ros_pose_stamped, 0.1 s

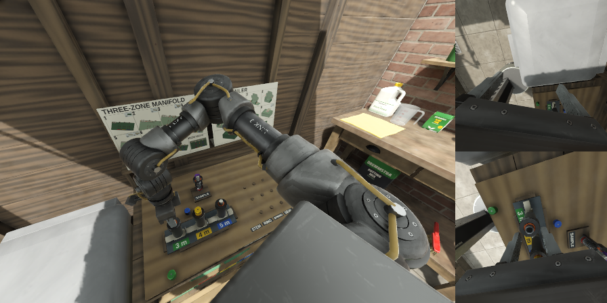R 445 -81 169, 0 0 -100, 95 -30 0, 41. L 440 355 346, 0 0 -100, 80 -60 0, 110. Base. Camera 114 -55 693, 58 -51 -64, -66 -75 0
right_pose: {position: {x: 0.4451, y: -0.0806, z: 0.1685}, orientation: {x: 0.805, y: 0.593, z: -0.001, w: 0.000}}
right_gripper: {position: 0.0410}
left_pose: {position: {x: 0.4399, y: 0.3550, z: 0.3455}, orientation: {x: 0.895, y: 0.447, z: 0.000, w: 0.002}}
left_gripper: {position: 0.1100}
base: {forward: 0.0000, left: 0.0000, turn_left: 0.000}

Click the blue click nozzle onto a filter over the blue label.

right_pose: {position: {x: 0.4568, y: -0.0931, z: 0.1784}, orientation: {x: 0.715, y: 0.699, z: -0.001, w: 0.000}}
left_pose: {position: {x: 0.4405, y: 0.3543, z: 0.3459}, orientation: {x: 0.895, y: 0.447, z: 0.000, w: 0.002}}
